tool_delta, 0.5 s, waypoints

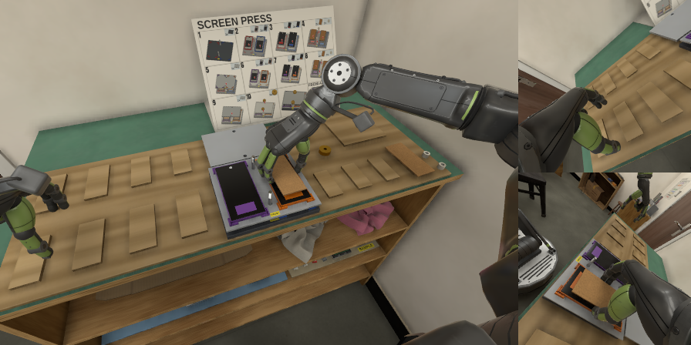R 55 402 390, -2 100 0, -94 -2 -35, 52, tips 15 13 125, 24 81 125, 7 81 126, -10 43 56, -22 42 51. L -338 358 225, 0 100 0, 33 0 -95, 76, tips 15 -1 124, 24 -92 125, 7 -92 125, -10 -40 66, -22 -39 59. Base. Head -19 46. Camera 463, 0 72 69, 100 0 0

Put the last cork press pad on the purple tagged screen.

R500500500500500500509t500495500i500504500m500504500r500499506l501498506 L500500500500500500499t500500500i500500500m500500500r500500500l500500500 B500500500
